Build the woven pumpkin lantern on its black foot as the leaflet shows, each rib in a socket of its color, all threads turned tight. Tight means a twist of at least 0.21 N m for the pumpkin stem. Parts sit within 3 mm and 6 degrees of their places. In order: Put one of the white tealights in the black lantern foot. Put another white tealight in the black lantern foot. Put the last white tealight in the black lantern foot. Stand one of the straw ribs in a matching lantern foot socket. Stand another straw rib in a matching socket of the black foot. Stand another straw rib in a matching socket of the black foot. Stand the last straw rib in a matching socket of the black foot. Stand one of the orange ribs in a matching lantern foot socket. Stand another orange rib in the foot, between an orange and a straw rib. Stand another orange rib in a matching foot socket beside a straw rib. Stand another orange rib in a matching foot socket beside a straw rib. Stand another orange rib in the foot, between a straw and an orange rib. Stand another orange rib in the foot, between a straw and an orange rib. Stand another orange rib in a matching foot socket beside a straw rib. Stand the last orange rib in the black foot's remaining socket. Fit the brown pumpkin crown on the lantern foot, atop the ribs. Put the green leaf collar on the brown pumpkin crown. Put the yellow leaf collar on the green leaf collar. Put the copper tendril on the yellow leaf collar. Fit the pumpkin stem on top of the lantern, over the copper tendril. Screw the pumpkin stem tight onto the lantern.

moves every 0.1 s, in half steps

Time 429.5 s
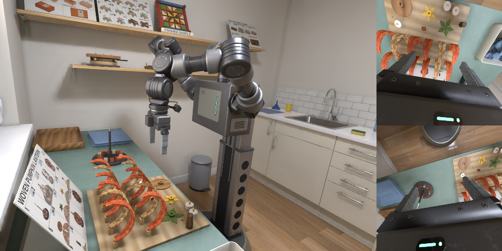C514 R467541547500600500547500412110e450468608 L476572433500600500547500412110e537489429

hold
R500496500 L500496500
R500486500e500486500 L500486500e500486500
R500472500e500472500 L500472500e500472500
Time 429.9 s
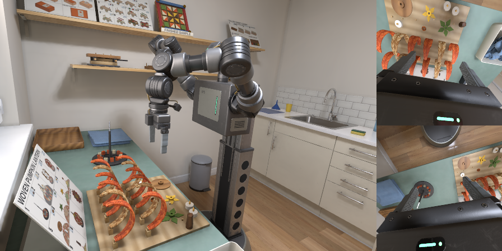C514 R467540547500600500547500412110e451467608 L476571433500600500547500412110e537488429

R502460501e500460500 L502458501e500460500
R502450501e503456500 L502450501e502454501
R500446500e504452501 L502446501e500452503
R500452500e503454500 L500452500e499454502
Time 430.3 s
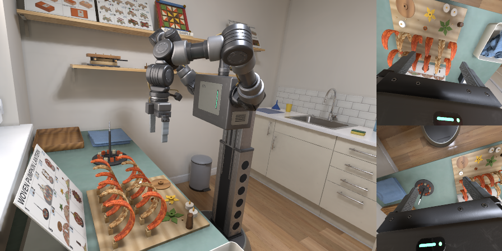C514 R467529547500600500548500412110e451458609 L477560433500600500547500412110e537478430

R500458500e500456500 L500458500e500458500
R500458500e500456500 L500458500e500456500
R500456500e500456500 L500458500e500458500
R502456501e500458500 L500456500e500458500
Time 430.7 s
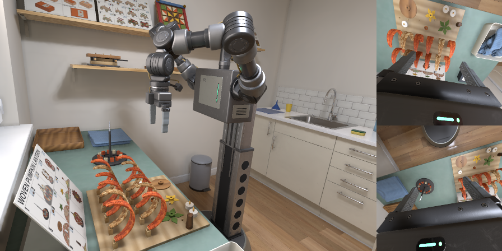C514 R467520547500600500548500412110e451449609 L476551433500600500547500412110e537470430

R502456501e500458500 L500456500e500458500
R502460501e500458500 L500458500e500458500
R500458500e500456500 L500458500e500456500
R500458500e498456499 L500458500e500456500
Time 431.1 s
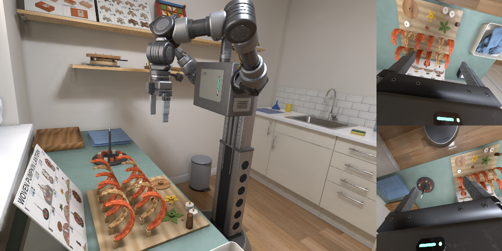C514 R467512547500600500547500412110e451440609 L476543433500600500547500412110e537461430

R500456500e498456499 L500456500e500456500
R500460500e497458500 L500460500e498458499
R500470500e494464498 L502470501e498464496
R500486500e494480498 L502486501
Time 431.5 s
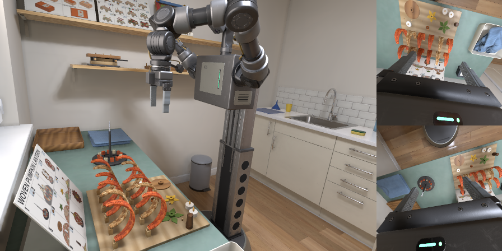C514 R468504547500600500547500412110e451431608 L477535433500600500547500412110e537452429

hold
hold
hold
hold
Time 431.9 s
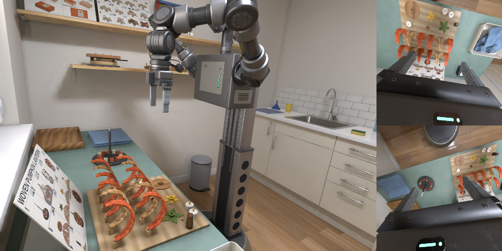C514 R467504547500600500547500412110e450431608 L476535433500600500547500412110e537452429

hold
B500500504
B500500513
R500500500 B500500526
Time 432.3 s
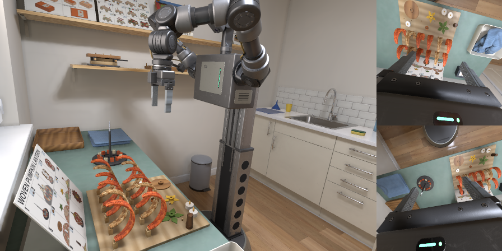C514 R468504545500600500549500413110e450431607 L479535432500600500549500413110e539451429

L502500497 B500500538
R504498495 B500500550
L507500495 B500500559
B500500568
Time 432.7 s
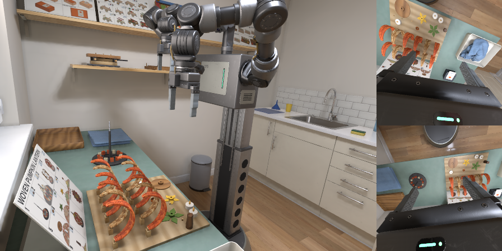C514 R472504531500600500562500421110e446430591 L501535420500600500562500421110e558451427

B500500574
B500500578
R500500500 B500500582
B500500582
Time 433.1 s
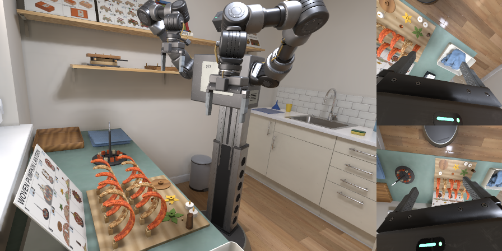C514 R482504511500600500578500437110e443430565 L535535410500600500578500437110e589451429

R503500500 B500500580
B500500577
B500500570
B500500563
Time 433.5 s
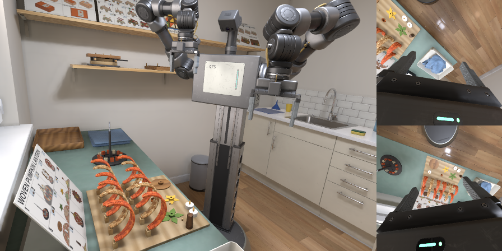C514 R496504495500600500589500455110e446431539 L570535408500600500589500455110e618452439

B500500555
B500500545
R496500502 B500500533
L497500500 B500500520
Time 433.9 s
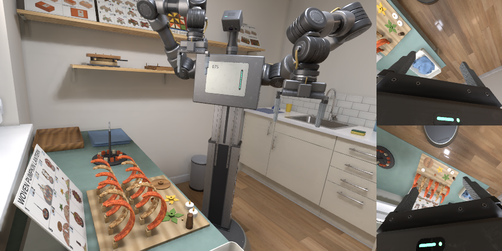C514 R505504488500600500594500466110e451431524 L588535410500600500594500466110e635452447

B502500509
R495500503 L493498502 B511500501
B526500498
B539500499
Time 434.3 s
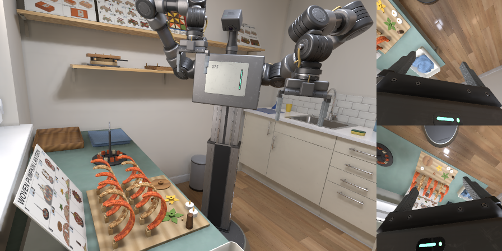C514 R503503484500600499594500467110e450431518 L587534406500600499594500467110e635451444

R495504483 B544500499
B537500499
L501502496 B521500499
B507500493
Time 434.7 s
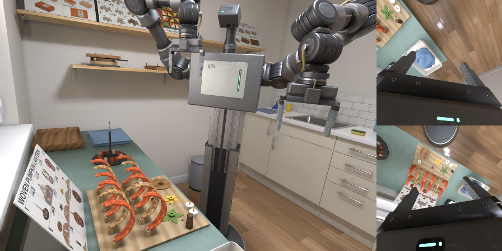C514 R497505466501600502594500467110e445431504 L581537388500600502594500467110e630452430

B500500479
L507486533 B499500461
R503496528 B499500446
L492498504 B499500435
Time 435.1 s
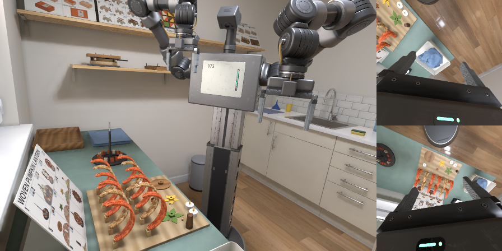C514 R492502481500600499590500456110e441430516 L565533393499600499590500456110e619451424

L485510483 B500500432
R485510473 B501500434
B501500446
B500500461
